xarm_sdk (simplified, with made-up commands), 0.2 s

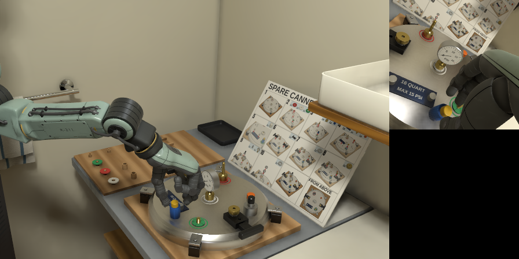R 109 -444 115, 0 -1 -100, 50 -87 0, 33, tips 19 30 149, 31 85 150, 8 80 150, -13 50 73. Base. Camera -764 -607 696, 90 13 -41, 15 -99 3
arm.set_servo_cartesian([108.8, -443.9, 115.3, 179.8, 0.3, 29.9])
arm.set_gripper_position(244)
arm.move_thumb(18.9, 30.2, 148.5)
arm.move_index(31.0, 85.1, 150.2)
arm.move_middle(8.4, 79.7, 149.5)
arm.move_ring(-13.4, 49.5, 72.9)
base.move(0.0, 0.0, 0.0)

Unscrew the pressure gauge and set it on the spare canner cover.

arm.set_servo_cartesian([127.0, -458.0, 147.3, 179.8, 0.0, 32.5])
arm.set_gripper_position(248)
arm.move_thumb(19.0, 30.4, 148.5)
arm.move_index(30.9, 83.9, 150.2)
arm.move_middle(8.4, 81.9, 149.4)
arm.move_ring(-13.4, 48.5, 78.3)
